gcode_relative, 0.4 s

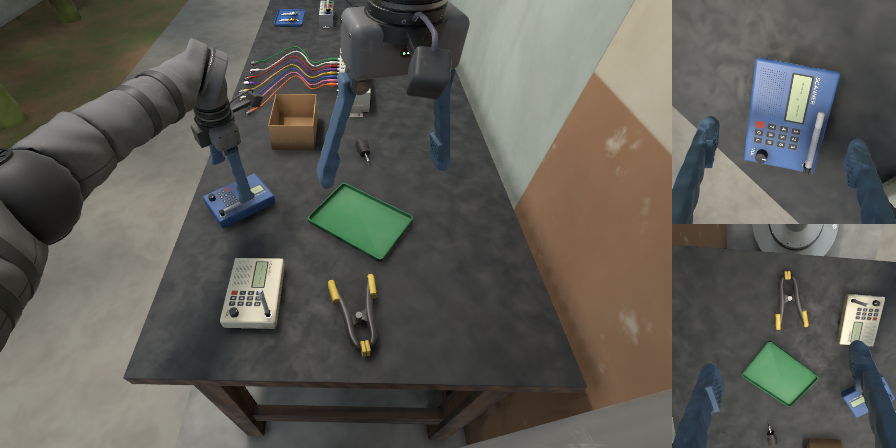R 391 -141 353, 0 0 -100, 0 100 0, 124. L 713 83 92, 7 3 -100, -91 -41 -8, 124. Camera 95 -17 622, 63 -14 -77, -22 -98 0

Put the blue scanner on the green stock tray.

T2 G91 G1 X1.0 Y-0.3 Z-19.6
